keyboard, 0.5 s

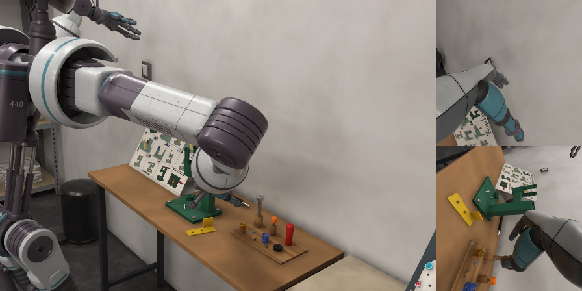R 83 685 1413, 67 67 33, -37 -8 92, 29, tips 21 24 153, 22 92 154, 9 54 93. L -365 192 2080, 96 27 -9, 4 -44 -90, 119, tips 21 14 152, 30 -130 154, 6 -130 154. Base. Camera 837, 2 33 94, 100 -5 0

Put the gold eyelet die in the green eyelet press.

R> d15 f62 w14 e11 x1
